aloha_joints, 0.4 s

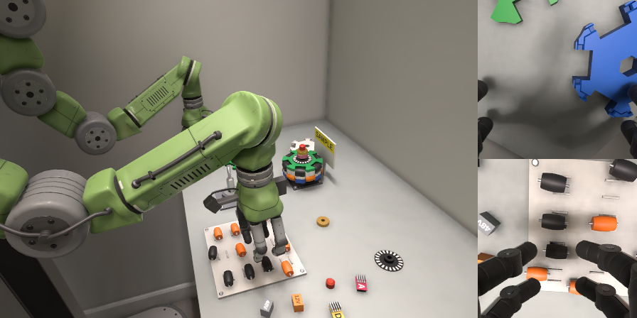R joints 3 -32 70 72 123 143 30, 423 -218 74, 0 0 -100, 0 100 0, 32, tips 18 -24 146, 18 24 146, -18 24 146, -18 -24 146. L joints 15 -12 34 92 119 150 134, 423 288 33, 0 0 -100, -86 -50 0, 121, tips 18 69 146, 18 -68 147, -18 -68 147, -18 69 147. Torso joints 718. Base. Camera 285 -613 513, 24 83 -51, 94 -33 -10
[0.263, -0.216, 0.592, 1.603, 2.072, 2.612, 2.332, 0.96, 0.018, 0.069, 0.146, 0.018, -0.068, 0.147, -0.018, -0.068, 0.147, -0.018, 0.069, 0.147, 0.058, -0.557, 1.226, 1.265, 2.149, 2.504, 0.523, 0.26, 0.018, -0.024, 0.146, 0.018, 0.024, 0.146, -0.018, 0.024, 0.146, -0.018, -0.024, 0.146, 0.718, 0.000, 0.000, 0.000]

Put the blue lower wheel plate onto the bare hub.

[0.251, -0.247, 0.637, 1.596, 2.054, 2.633, 2.230, 0.96, 0.018, 0.069, 0.147, 0.018, -0.069, 0.147, -0.018, -0.069, 0.147, -0.018, 0.069, 0.147, 0.057, -0.556, 1.226, 1.264, 2.149, 2.505, 0.524, 0.26, 0.018, -0.024, 0.146, 0.018, 0.024, 0.147, -0.018, 0.024, 0.147, -0.018, -0.024, 0.147, 0.718, 0.000, 0.000, 0.000]
